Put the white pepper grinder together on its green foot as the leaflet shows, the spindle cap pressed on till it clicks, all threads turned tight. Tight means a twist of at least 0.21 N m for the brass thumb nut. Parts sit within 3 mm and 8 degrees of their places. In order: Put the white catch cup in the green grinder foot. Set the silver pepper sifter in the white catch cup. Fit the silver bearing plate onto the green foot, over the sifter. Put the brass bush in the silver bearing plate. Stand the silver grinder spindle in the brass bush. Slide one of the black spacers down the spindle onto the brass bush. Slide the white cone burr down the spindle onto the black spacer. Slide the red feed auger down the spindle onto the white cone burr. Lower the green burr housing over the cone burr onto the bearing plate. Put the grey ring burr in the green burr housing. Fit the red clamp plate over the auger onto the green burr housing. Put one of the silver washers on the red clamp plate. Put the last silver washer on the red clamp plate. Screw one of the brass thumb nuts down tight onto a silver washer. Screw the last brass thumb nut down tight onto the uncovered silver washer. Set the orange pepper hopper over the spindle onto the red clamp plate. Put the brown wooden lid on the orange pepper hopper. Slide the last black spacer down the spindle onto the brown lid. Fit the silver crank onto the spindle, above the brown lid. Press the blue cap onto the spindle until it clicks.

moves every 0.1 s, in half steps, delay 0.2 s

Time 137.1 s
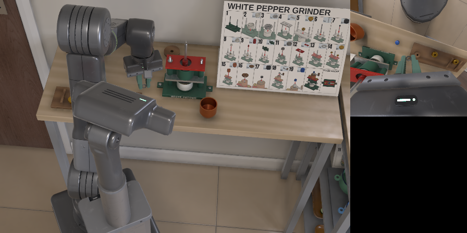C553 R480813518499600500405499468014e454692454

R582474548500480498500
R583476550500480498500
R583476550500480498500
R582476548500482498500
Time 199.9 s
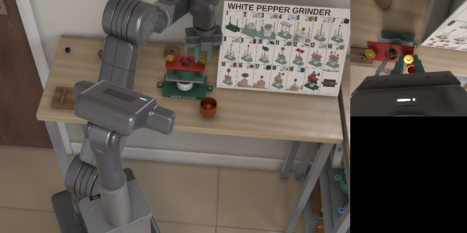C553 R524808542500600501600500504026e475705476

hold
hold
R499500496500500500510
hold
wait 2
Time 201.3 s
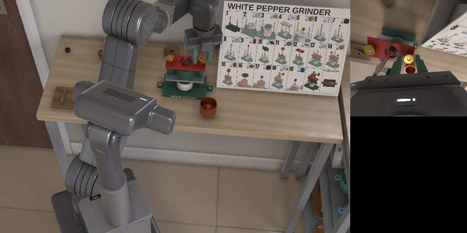C553 R524808541500600500597500523036e475705476

R498498498500392500500
R500498498500392500500
R500500498500392500500
R500500498502392500500
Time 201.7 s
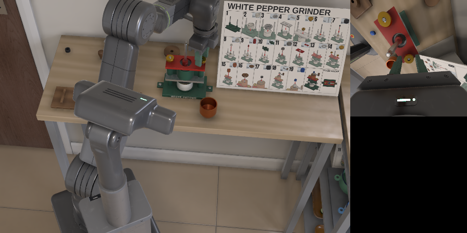C553 R524808541500600500539500592036e475705476

R498498498502392500500
R497498496500392498500
R498498498500392498500
R500498498500392500500
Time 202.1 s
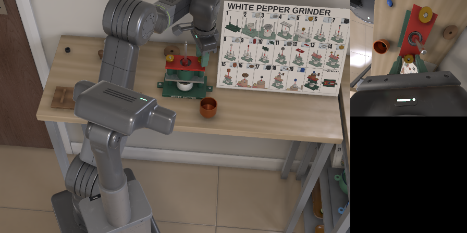C553 R524808541499600501467499594036e475705476

R500498498500392500500
R500498498500392500500
R498498498500392498500
R498500498500392498500
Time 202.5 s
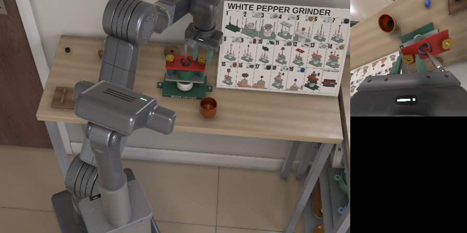C553 R524808541500600500404499529036e475705476

R498498498500392500500
R500498498500392500500
R500498498502392500500
R500498498502392500500
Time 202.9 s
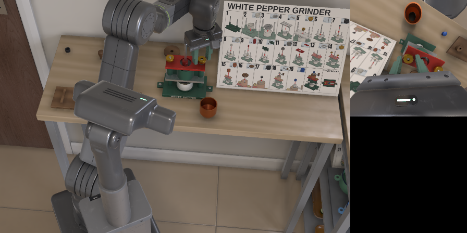C553 R524808541500600500414500449036e475705476

R499498496500392498500
R499500496500392498500
R498498498500392500500
R498498498500392500500
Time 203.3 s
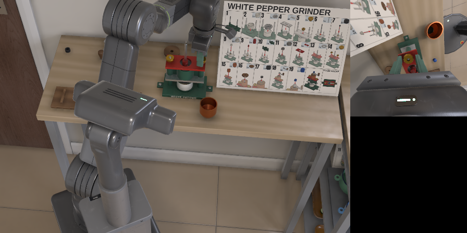C553 R524808541500600500480500402036e475705476

R498498498500392500500
R500498498500392500500
R500500498502418500500
R500502498500462500500
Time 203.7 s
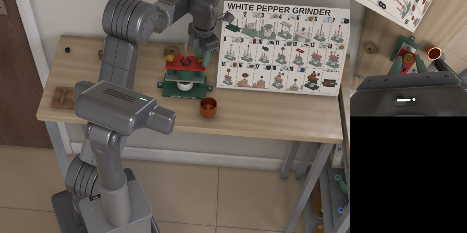C553 R524808541500600500551500414036e475705476

hold
R498500500
R498498498500500500464
hold
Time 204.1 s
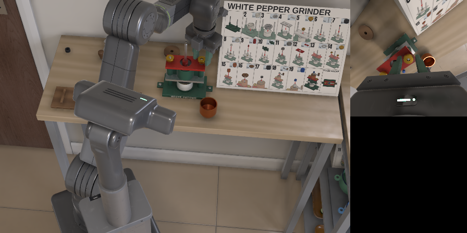C553 R524809541500600500579500439036e476705477

R500498498
hold
hold
hold
R498500498502508500500
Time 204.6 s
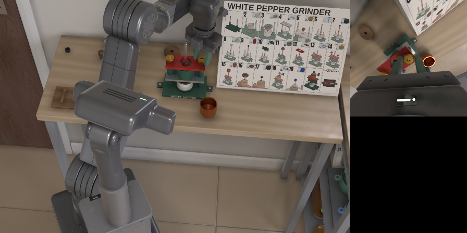C553 R524809541500600500579500439033e476705477

R498500498502546500500
R498500498500588500500
R498500498500606500500
R498498498500608500500
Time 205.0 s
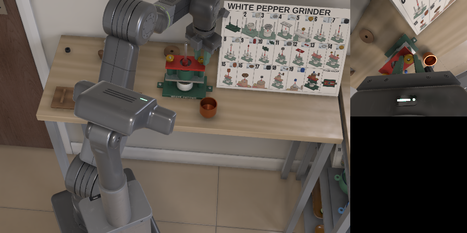C553 R524809541500600500569500427027e475705477

R498498498500608500500
R498498498500608500500
R498498498500608500500
R498498498500608500500
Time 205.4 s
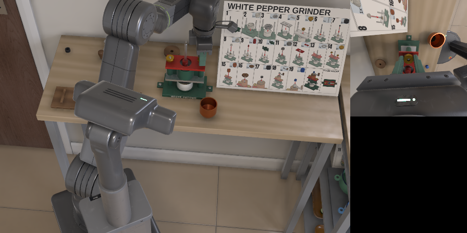C553 R524809541500600500493500400027e475705476

R498498498500608500500
R498498498500608500500
R498498498500608500500
R498498498500608500500
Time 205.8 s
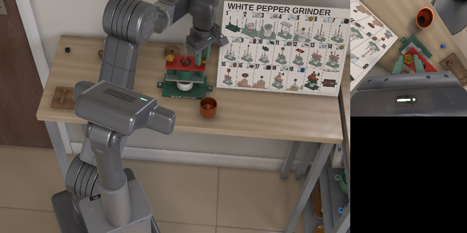C553 R524809541500600500422500438027e475705477

R498498498500608500500
R498498498502608500500
R498498498502608500500
R498498498500608500500
